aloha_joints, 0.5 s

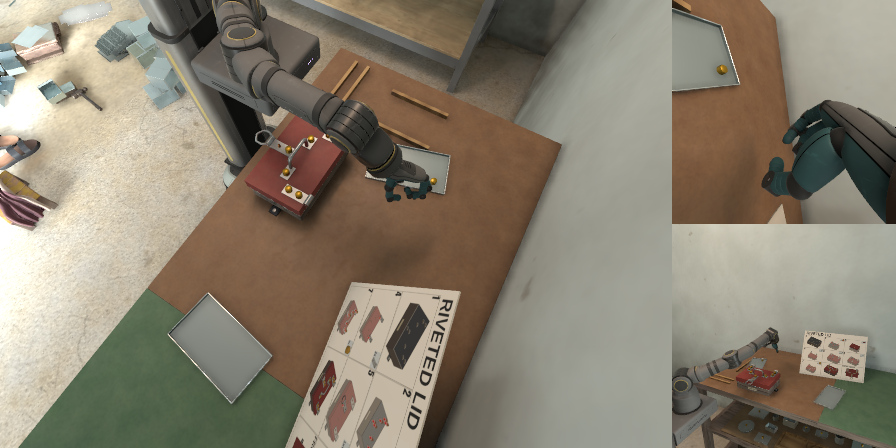R joints 51 74 89 40 -62 62 -56, 657 -239 125, 22 -27 -94, 81 59 2, 11, tips 14 23 90, 14 56 91, 6 36 62. Torso joints 501. Base. Camera 677 -536 702, -19 29 -94, 86 52 -1
[0.891, 1.290, 1.550, 0.692, -1.075, 1.084, -0.974, 0.14, 0.014, 0.023, 0.090, 0.014, 0.056, 0.091, 0.006, 0.036, 0.062, 0.501, 0.000, 0.000, 0.000]

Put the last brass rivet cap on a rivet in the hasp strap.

[0.876, 1.367, 1.508, 1.051, -1.165, 0.822, -1.023, 0.15, 0.015, 0.022, 0.091, 0.014, 0.057, 0.091, 0.006, 0.037, 0.062, 0.501, 0.000, 0.000, 0.000]
